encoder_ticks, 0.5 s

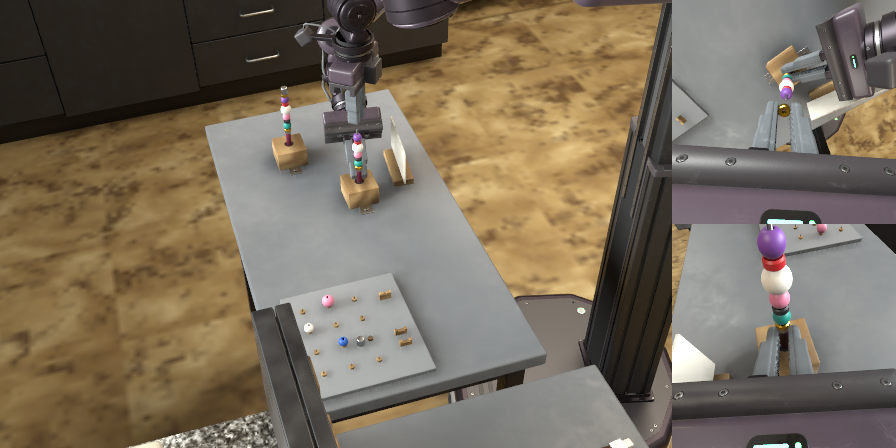R joints 40 15 -65 30 -61 33 -13, 457 -31 58, -9 86 -49, 99 10 0, 9. L joints 79 7 -104 78 -73 -8 138, 456 -18 200, 0 1 -100, -40 -92 -1, 12. Torso joints 929. Base. Camera 450 1227 1067, 3 -74 -67, -100 0 -5
2501,2222,1306,2392,1359,2419,1897,9,2952,2125,864,2937,1217,1962,3618,12,929,0,0,2048

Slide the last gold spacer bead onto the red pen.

2501,2224,1306,2394,1358,2416,1898,0,2951,2121,866,2932,1220,1965,3612,0,929,0,0,2048
